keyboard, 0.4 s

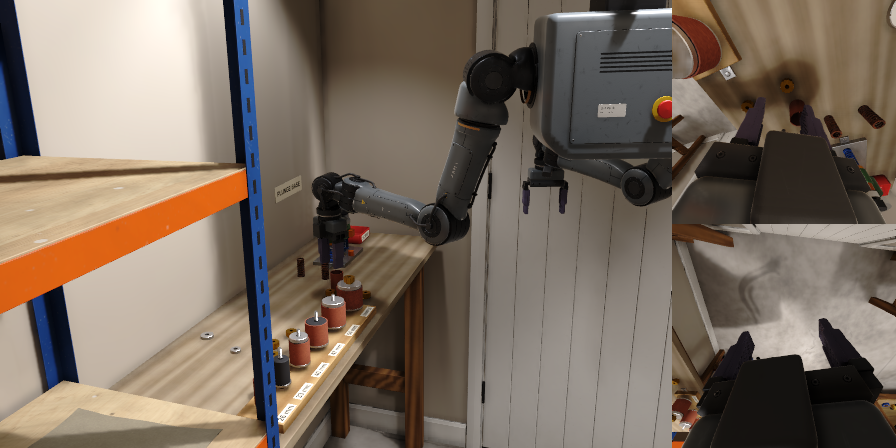R 603 487 1785, 0 100 0, 100 0 -10, 94. L -33 564 1604, 0 100 -1, -60 1 80, 52. Base. Camera 668, -1 27 96, 100 4 0

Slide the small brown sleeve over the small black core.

L> d11 f21 w51 e5 j1 z3
